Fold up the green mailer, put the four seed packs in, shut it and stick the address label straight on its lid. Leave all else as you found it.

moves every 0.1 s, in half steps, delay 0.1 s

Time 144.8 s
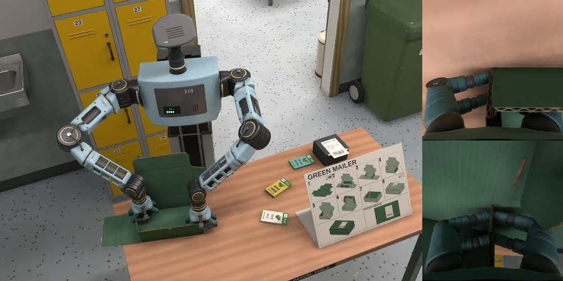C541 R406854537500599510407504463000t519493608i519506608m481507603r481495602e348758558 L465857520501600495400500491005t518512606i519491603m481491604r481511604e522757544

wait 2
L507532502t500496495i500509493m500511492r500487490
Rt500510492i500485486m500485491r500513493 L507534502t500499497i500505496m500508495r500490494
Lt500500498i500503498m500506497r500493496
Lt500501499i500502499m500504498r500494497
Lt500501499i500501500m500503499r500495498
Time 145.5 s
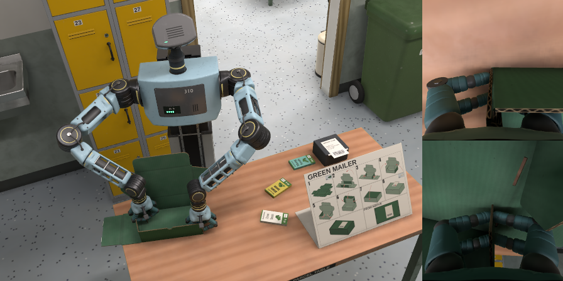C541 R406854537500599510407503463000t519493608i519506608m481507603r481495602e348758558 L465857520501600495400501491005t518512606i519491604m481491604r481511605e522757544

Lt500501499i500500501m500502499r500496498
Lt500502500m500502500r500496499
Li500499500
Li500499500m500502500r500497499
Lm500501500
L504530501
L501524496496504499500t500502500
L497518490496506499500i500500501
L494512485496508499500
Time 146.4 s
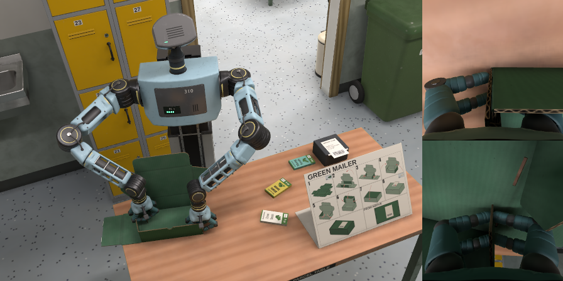C541 R406854537500599510407503463000t519493608i519506608m481507603r481495602e348758558 L465857520501600495400501492009t518514606i519489604m481490604r481511605e521757544

L490506480498508499500
L489500480498508499500
R494510502496504499500t500505496i500492494m500492496r500507497 L488498487500508500500i500499500m500501501r500498500
R492508502496510499500t500500499i500500499m500500501r500500501 L490498494502504501500t500501501i500497501m500498502r500501501
R489504505496516499500t500498500i500502500m500502501r500498501 L492498502507502502500t500502502i500495503m500494503r500505503
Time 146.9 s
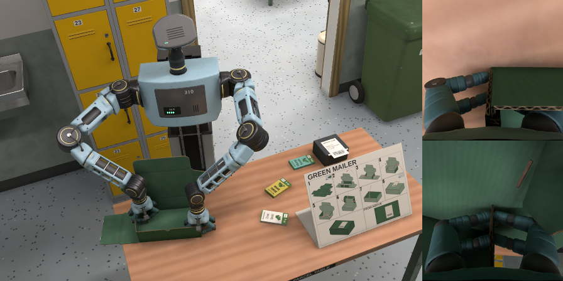C541 R406854537499599510407503464000t519493609i519507609m481507602r481494602e348758559 L463857516501600495400501498011t518516607i519488606m481489606r481512606e520757544

R487502506496520501500t500496500i500504500m500504501r500496501 L495498505509502502500i500494503m500493503r500506503
R487500506496522501500t500490499i500510499m500510502r500491502 L497492511509500502500t500504502i500494503m500491503r500508503
R489496505497522503500t500489499i500511499m500513504r500487504 L499482519t500504501m500494501r500505501
R491478505499520502500t500491500i500510500m500512505r500488505 L500464523t500504501i500496501m500495501r500505501
R495446503501514502500i500505500m500504504r500494504 L501442520t500502500m500498500r500502500
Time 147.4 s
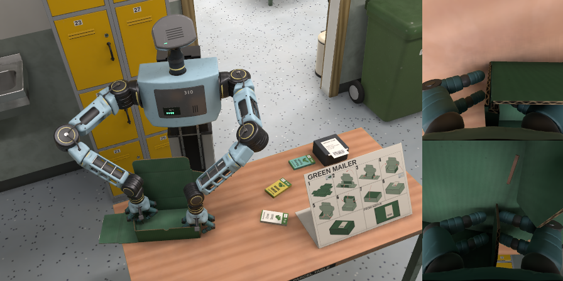C541 R403854538500600509403502477018t519482608i519517609m481517605r481484605e346758561 L462855518500600500400500498022t518520609i519481609m481480609r481519609e520758544

R496420501500510500500t500496501i500504501m500503503r500496503 L500424516t500502500i500497500m500497500r500503500
R496404501500508500500i500503500 L499412513m500498500
R482408496498510501500t500496500i500504500m500503500r500496501 L501410510t500503500i500497500m500497500r500503500e516442498
R462420489498510499500m500503500 L499410511
R437440482497512497500t500498501i500503501m500503501r500496501 L494426510502492499500i500498500r500502500
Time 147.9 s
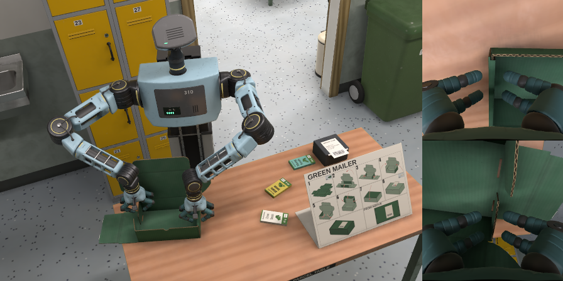C541 R401838537501600508401502485030t519477609i519523609m481522609r481478609e341752565 L462839520499600500400499498030t518523609i519477609m481477609r481523609e525748544

R419458476494512493500t500499501m500502501r500498501 L486454510502476499500
R408470473494512493500t500499501i500502501m500502501r500498501 L480484510501462498500i500499500
R405476470492512494500 L476498511500454500500
R404478468492512494500t500498501i500502501m500502501r500498501 L476504511500450500500i500499500m500499500
R405480470492512494500 L476504511500450500500
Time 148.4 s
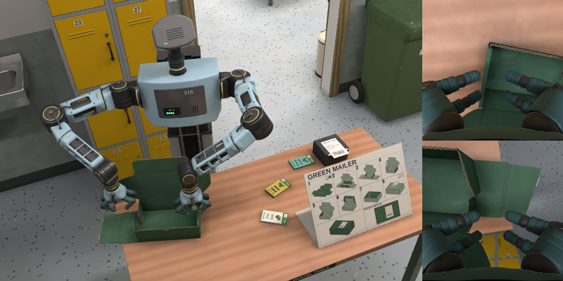C541 R384830532506600504400506493034t519475610i519525610m481525610r481475610e332748580 L458832522500600500402500478032t518524609i519476609m481476609r481524609e524742543

R421482476495508495500 L476504511500450500500t500501500r500501500
R451488486 L476504511500450500500
R480494495498502499500 L476504511500450500500
L475504509500450500500
L475504509498450501500
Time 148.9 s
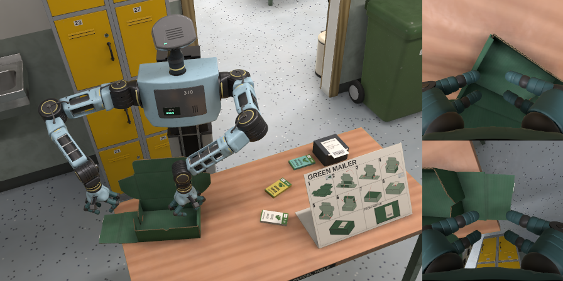C541 R372827528509600500400509497037t519474611i519526611m481526610r481474610e328748589 L453833524500600500417500445034t518525609i519475609m481475609r481525610e519743543

L474504511498450501500
L476504511498450501500t500501501i500499501m500499501
L476504511500450500500
L478506510500450500500r500501501
L478506510501450502500
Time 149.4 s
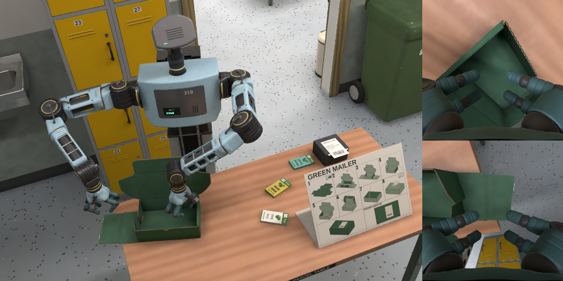C541 R372827527509600500400509497037t519474611i519526611m481526610r481474610e328748589 L447834525500600500441500419035t518526610i519475610m481474610r481525610e515744542

L480506510499450502500
L481506507498450501500
L483506507500450500500
L484508509500450500500
L484508509500450500500t500501501
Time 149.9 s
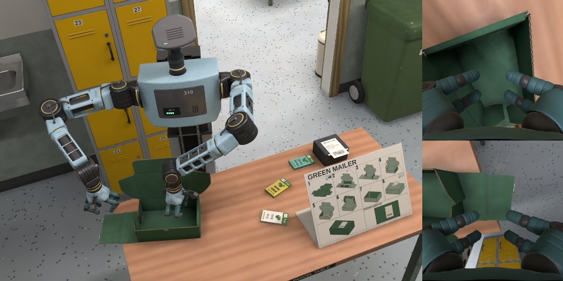C541 R372827527509600500400509497037t519474611i519526611m481526610r481474610e328748589 L443835527500600500473500404035t518526610i519474610m481474610r481526610e510746542

L484510509500452500500
L483524507500460500500
L478548510
L480572510
L486586508
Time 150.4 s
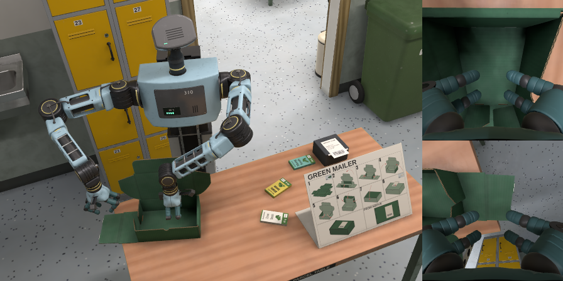C541 R372827527509600500400509497037t519474611i519526611m481526610r481474610e328748589 L439840528501600500501500400036t518527611i519474610m481474610r481526610e506749543

L493590504
L501588502
L501576504499500502500
L503558503
L502538501
